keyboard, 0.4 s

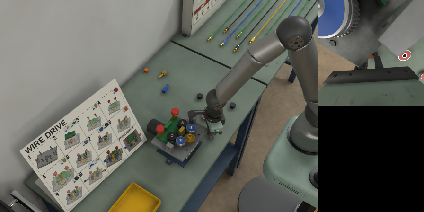R 198 1233 848, 0 100 0, -16 0 99, 18. Base. Camera 1249, -1 78 63, 100 1 0

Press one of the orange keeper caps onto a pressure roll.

> a1 r76 x18
